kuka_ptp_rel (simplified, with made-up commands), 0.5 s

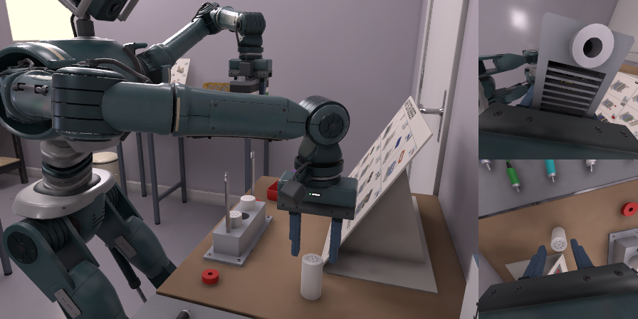R joints 95 40 -102 67 -81 82 123, 577 -297 82, 0 4 -100, -99 14 0, 47. L joints 139 46 -123 115 -58 82 138, 383 200 232, -1 0 -100, 99 -15 -1, 56. Torso joints 354. Base. Camera 573 -824 393, -20 93 -30, 98 21 -1

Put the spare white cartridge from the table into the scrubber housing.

R: PTP_REL {A1 -1.83, A2 -0.36, A3 -0.29, A4 -0.55, A5 -0.57, A6 -1.86, A7 -0.18}
L: GRIP(42.5)
